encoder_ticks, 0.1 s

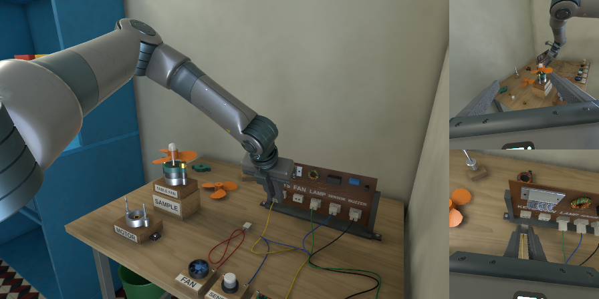R joints 108 -5 122 114 -56 -55 80, 585 -568 75, 48 -22 -85, -42 -91 0, 17. L joints 47 34 -25 113 -85 60 -25, 620 53 309, 25 -95 -20, -97 -25 -3, 128. Torso joints 678. Base. Camera -120 -516 463, 94 13 -33, 13 -99 -1
3271,1996,3439,3341,1405,1422,2956,17,2579,2431,1766,3332,1079,2734,1764,128,678,0,0,2048

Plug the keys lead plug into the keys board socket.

3265,1999,3442,3324,1408,1429,2964,0,2579,2431,1766,3332,1080,2734,1763,128,678,0,0,2048
